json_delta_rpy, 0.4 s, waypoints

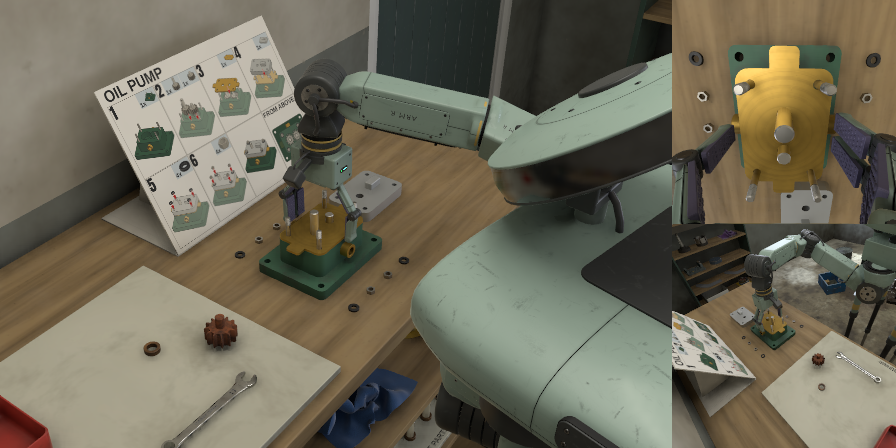R 684 -129 72, 0 0 -100, 97 23 0, 102. Base. Camera -154 598 848, 61 -55 -57, -67 -75 1

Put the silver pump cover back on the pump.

{"arm": {"position": {"x": 0.1, "y": -0.1, "z": 26.1}}, "base": {"forward": -0.1, "left": 0.0, "turn_left": 0.0}}
